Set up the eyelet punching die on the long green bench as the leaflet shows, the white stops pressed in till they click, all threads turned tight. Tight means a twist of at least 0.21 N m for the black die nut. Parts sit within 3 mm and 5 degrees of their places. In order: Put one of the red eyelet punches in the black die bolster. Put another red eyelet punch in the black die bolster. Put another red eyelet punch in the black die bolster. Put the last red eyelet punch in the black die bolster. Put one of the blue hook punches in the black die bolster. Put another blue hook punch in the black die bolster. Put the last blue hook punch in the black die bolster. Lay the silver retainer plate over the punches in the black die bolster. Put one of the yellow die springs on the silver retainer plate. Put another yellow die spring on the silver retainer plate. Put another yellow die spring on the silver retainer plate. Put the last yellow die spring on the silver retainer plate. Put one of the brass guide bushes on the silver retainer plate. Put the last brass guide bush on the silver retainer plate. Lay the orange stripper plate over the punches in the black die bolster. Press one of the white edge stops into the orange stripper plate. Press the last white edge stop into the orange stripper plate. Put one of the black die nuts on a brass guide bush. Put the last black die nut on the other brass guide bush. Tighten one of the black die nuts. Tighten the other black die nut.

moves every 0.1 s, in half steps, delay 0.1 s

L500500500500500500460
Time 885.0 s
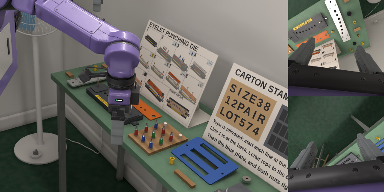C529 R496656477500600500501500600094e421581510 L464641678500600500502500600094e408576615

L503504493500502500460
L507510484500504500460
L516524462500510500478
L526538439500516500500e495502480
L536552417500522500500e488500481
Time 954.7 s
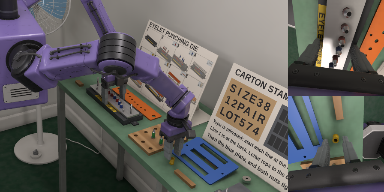C529 R541722541500600500419500442032e493614499 L486722630500600500581500558072e438601648

R500522500 L500488500
R500510500500500500476 L498472501
L495444508
L492424521
L484422550
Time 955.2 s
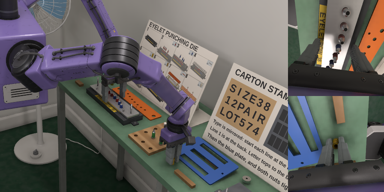C529 R541726541500600500419500442015e494615500 L486718630500600500581500558072e436598648

R498498501 L474436580e442458562
R498486501 L465462606500500500500e445472574
R499468503 L460484619500500500460
R499436503 L459498624
R495410508e468462475 L459500624
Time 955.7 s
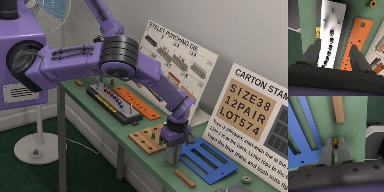C529 R541723541500600500419500442015e492613499 L479706649500600500581500558036e422590664

R481398526 L458500622
R463404554 L458500622
R446434583 L459500624
R432466603 L460500626
R424490613 L460500626
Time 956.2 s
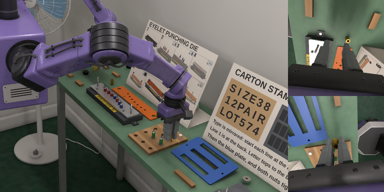C529 R536705548500600500419500442015e487604498 L471706673500600500581500558032e413590676

R422498614e508472573 L459502624
R422500614e505476577 L460508621
R423500616e504480582 L463520615
R423502616e501482589 L470546592
R424500617e497484594 L479568565
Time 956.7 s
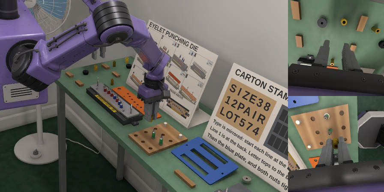C529 R519704573500600499419500442015e488597515 L462707700500600499581500558032e402595688

R423500616e493488596 L488568533
R424500613e489492596 L497552514
R428504608e487498593 L499526503
R433508598e486504584
R453518569e492510564 L499502498
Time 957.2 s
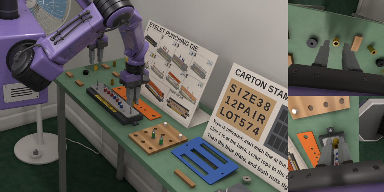C529 R501704600500600499419499441015e485595540 L460719709500600500581500558032e405603694

R475524539e499512540
R492522514e504510518
hold
hold
hold
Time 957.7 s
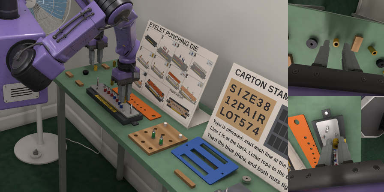C529 R496708607500600500419499442015e485596546 L460720709500600500581500558032e405602693

hold
R499508498
R501520497
R498532497
R499538498
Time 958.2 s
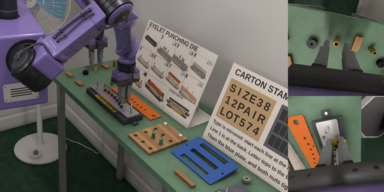C529 R496710607500600500419499442015e486598547 L459719709500600500581500558032e405602693

R500536500
R500530500
R500524500502500499500
R500518500
R500512500
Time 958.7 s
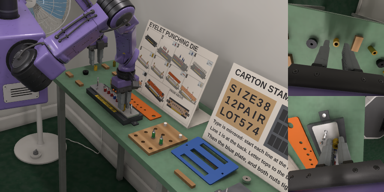C529 R496717607500600500419500442015e487601550 L460719709500600500581500558032e405602693

R500506500
hold
hold
R500502500500500500510 L501514502
R500502500500500500507 L501526502
L501536502
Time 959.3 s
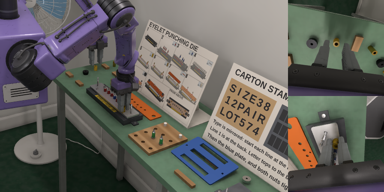C529 R496718607500600500419500442024e487601551 L459721709500600500581500558032e406604694

R500498500 L500534500
R500486500 L500522500
R500472500 L500510500500500500476
R502444499
R504422495
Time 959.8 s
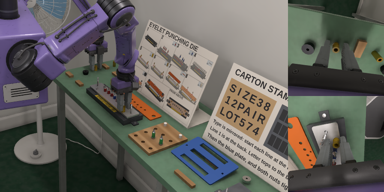C529 R496715607500600500419500442022e486599549 L460726709500600500581500558015e408606695

R529416482
R555426468 L499498498
R587454451e520504429 L499488498
R602478441498500501508e527518434 L502474499
R610496434 L502446499
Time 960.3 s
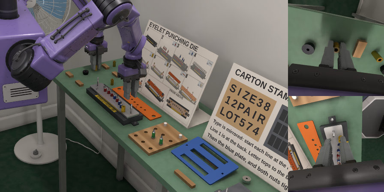C529 R506700601500600500419500441024e487596535 L460725709500600500581500558015e407605694

R610502434 L501422497
R611502436 L505404481e459448479
R610500434 L510402456e467446469
R611500436 L519426425e491450459
R610504434 L527456399e515458453
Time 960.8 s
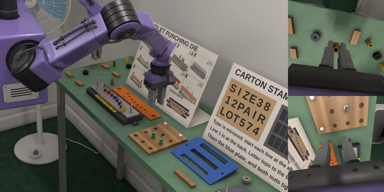C529 R530700587499600500419499441030e493603525 L461708705501600500581499558015e400595689

R602528441 L531482382e537468449
R587552451 L533494378e545474447
R558578469 L532500377e546478446
R528588485 L530502378e548484444
R508578497 L530500378e549486442
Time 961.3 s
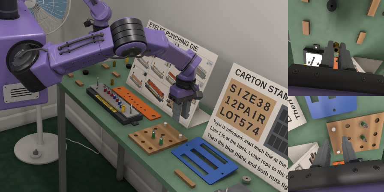C529 R549710576499600500419499442030e499615524 L468704679500600500581500558015e410589677

R498556501 L531500380e548490440
R498528501 L527504387e546496441
R498512501 L523512401e543502448
L517520433e534508465
L510524463e526512481
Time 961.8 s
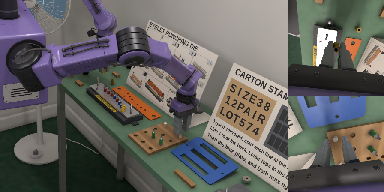C529 R550719576500600500419500442030e501618526 L473705657500600500581500558015e418587666

L504520488e516510495
hold
hold
hold
hold
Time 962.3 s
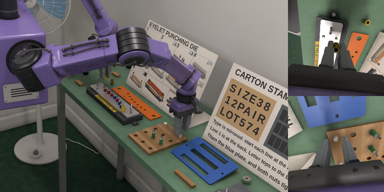C529 R550719576500600500419500442030e501618526 L475708652500600500581500558015e422589664

L501510502
L501520502
L501532502
L501536502
L500536500
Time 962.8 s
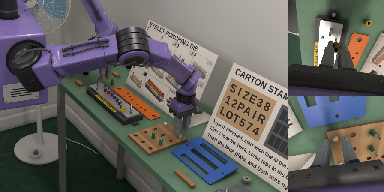C529 R550719576500600500419500442030e501618526 L475712653500600500581500558015e424591664

L500530500
L498524501
L498518501
L500512500
hold
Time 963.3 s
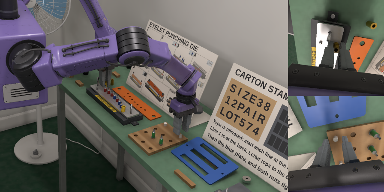C529 R550719576500600500419500442030e501618526 L475718653500600500581500558015e428594663

L500502500
hold
hold
L500502500500500500510
L500502500500500500507
hold
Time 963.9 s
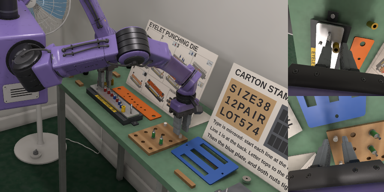C529 R550719576500600500419500442030e501618526 L475718653500600500581500558024e428594663

hold
L500492500
L500480500
L501456502
L503432508
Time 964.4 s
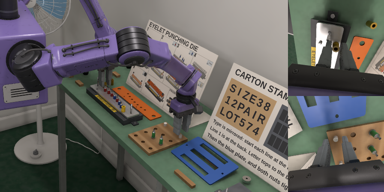C529 R550719576500600500419500442030e501618526 L475716653500600500581500558022e427594663

L509424523499492498500
L520438547496480498500
L533462572495466496510
L543482593492458495500
L549494602493456493500
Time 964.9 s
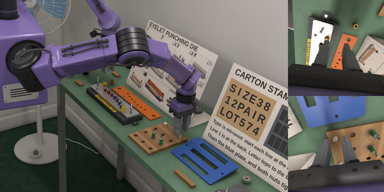C529 R550719576500600500419500442030e501618526 L480703663503600497571500571032e419590669

L551498605492456491500
L551498605494456490500
L550498608494454490500
L550498608495454489500
L550500608497454488500
